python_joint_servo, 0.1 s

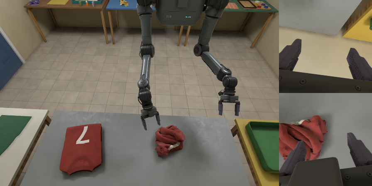R joints 30 -7 11 51 -13 -47 -23, 700 -160 1015, 56 26 -79, 42 -91 0, 87. L joints 8 -7 25 88 -15 -46 -12, 614 340 1068, 76 1 -64, 0 100 0, 94. Torso joints 705. Base. Camera 1201 -210 1937, -64 -4 -76, -6 100 0
right.servo_j([0.522, -0.123, 0.199, 0.890, -0.226, -0.815, -0.401])
right.gripper.move(0.087)
left.servo_j([0.146, -0.129, 0.432, 1.527, -0.268, -0.795, -0.216])
left.gripper.move(0.094)
torso.move(0.705)
base.move(0.000, 0.000, 0.000)

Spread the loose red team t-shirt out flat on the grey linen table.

right.gripper.move(0.084)
left.servo_j([0.146, -0.129, 0.433, 1.527, -0.269, -0.794, -0.215])
